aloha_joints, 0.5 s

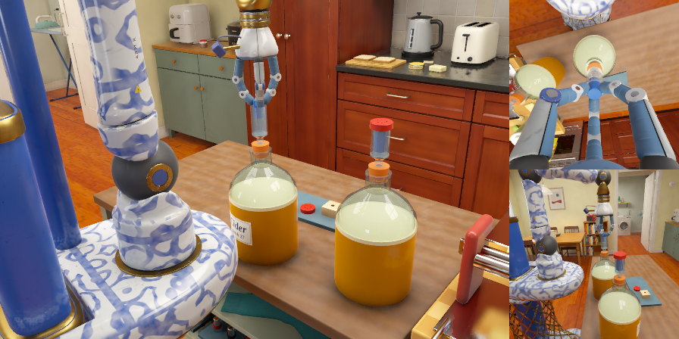R joints 0 -9 10 112 2 77 -47, 362 60 1201, -1 0 -100, 56 83 0, 17, tips 0 -17 146, 16 9 147, -14 8 147. Torso joints 593. Base. Camera -231 -695 1467, 55 73 -41, 78 -62 -6
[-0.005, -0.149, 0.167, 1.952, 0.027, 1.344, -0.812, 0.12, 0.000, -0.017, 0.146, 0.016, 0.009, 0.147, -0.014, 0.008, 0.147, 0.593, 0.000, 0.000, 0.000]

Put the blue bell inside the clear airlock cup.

[-0.005, -0.149, 0.167, 1.950, 0.027, 1.346, -0.812, 0.17, 0.000, -0.020, 0.147, 0.019, 0.010, 0.147, -0.017, 0.010, 0.147, 0.593, 0.000, 0.000, 0.000]
